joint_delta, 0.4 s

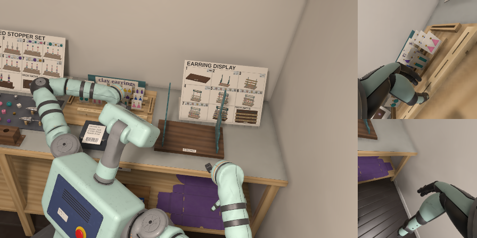R joints 134 121 -60 132 -125 147 -166, 358 -350 195, -23 13 -96, 84 -48 -26, 81, tips 13 -10 103, 18 89 104, 3 90 105. L joints 129 103 -97 127 105 -113 120, 520 390 60, -10 18 -98, -80 -60 -3, 30, tips 13 -18 104, 18 -60 105, 3 -60 106. Torso joints 61. Base. Camera -275 -558 1089, 62 44 -65, 65 -75 11

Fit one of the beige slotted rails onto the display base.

L488511498501482513491499t500500500m500500500 B500500500
